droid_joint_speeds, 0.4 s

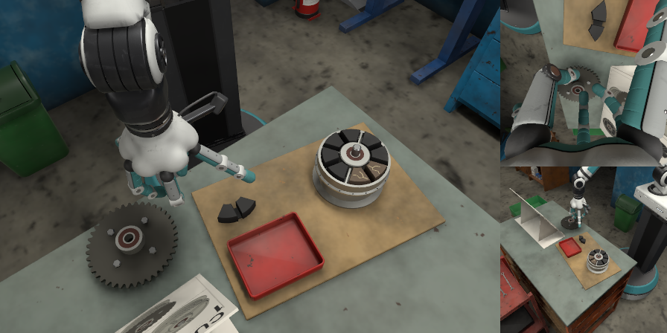R joints 18 36 101 0 43 24, 576 -173 161, 0 0 -100, 74 -67 0, 31, tips 0 -24 147, 113 -37 129, 14 19 146, -13 19 146, -113 -36 129. Torso joints 803. Base. Camera 921 -163 674, -53 18 -83, 38 92 -4

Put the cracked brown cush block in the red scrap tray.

[0.01, 0.01, -0.01, 0.00, 0.00, -0.01, 0.81, 0.000, 0.000, 0.000, 0.000, 0.000, 0.000, 0.000, 0.000, 0.000, 0.000, 0.000, 0.000, 0.000, 0.000, 0.000, 0.000, -0.003, 0.257, -0.003]
